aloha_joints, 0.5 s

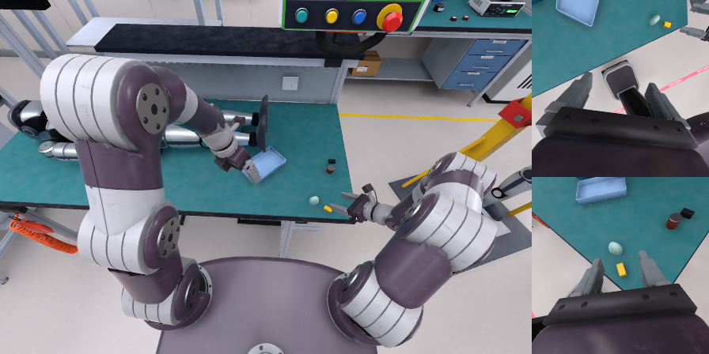R joints 39 46 45 87 94 53 1, 432 -258 102, 55 58 -60, 73 -69 1, 62. L joints -6 17 5 121 27 35 131, 403 95 313, 6 -27 -96, -54 -82 19, 94. Torso joints 833. Camera 14 2 876, 55 3 -83, 6 -100 0
[-0.099, 0.292, 0.089, 2.111, 0.474, 0.610, 2.290, 1.00, 0.672, 0.809, 0.786, 1.517, 1.641, 0.924, 0.025, 0.66, 0.833]

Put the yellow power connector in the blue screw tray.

[-0.099, 0.293, 0.088, 2.110, 0.473, 0.611, 2.292, 1.00, 0.656, 0.897, 0.779, 1.443, 1.631, 0.930, 0.023, 0.66, 0.833]
